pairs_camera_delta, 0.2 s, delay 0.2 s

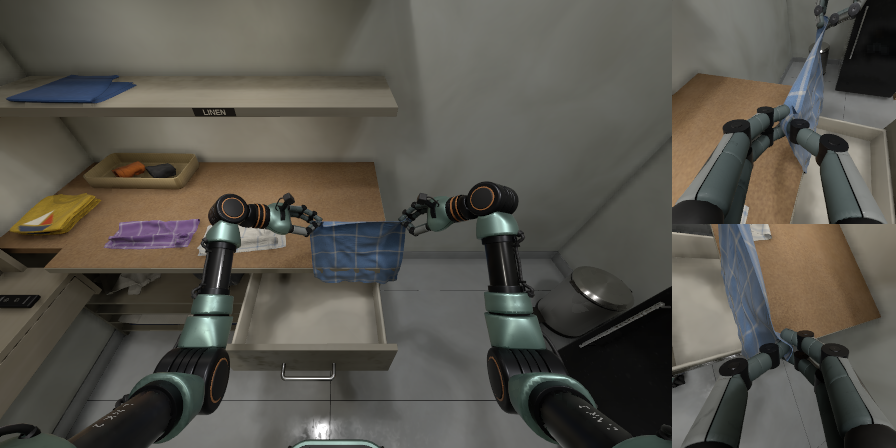R 196 -6 708, -50 17 85, 27 -90 34, 0, tips 0 -2 145, 12 4 147, -12 2 147. L -58 -4 709, 77 9 63, 32 80 -51, 0, tips 0 4 146, 12 -2 147, -12 -1 147. Base. Head 0 45. Camera 1490, 0 -70 -71

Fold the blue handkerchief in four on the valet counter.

R: position x=+0 y=-6 z=+19 rotation rx=+1.1 ry=+1.0 rz=+0.1 thumb thumb_x=+0 thumb_y=+23 thumb_z=-15 index index_x=+0 index_y=-20 index_z=-11 middle middle_x=+0 middle_y=-21 middle_z=-12 | L: position x=+0 y=-5 z=+19 rotation rx=+1.5 ry=-2.2 rz=-0.3 thumb thumb_x=+0 thumb_y=-28 thumb_z=-17 index index_x=+0 index_y=+19 index_z=-11 middle middle_x=+0 middle_y=+20 middle_z=-12 | base forward=+0 left=+0 turn_left=+0.0 | head pan=+0.0 tilt=+0.1
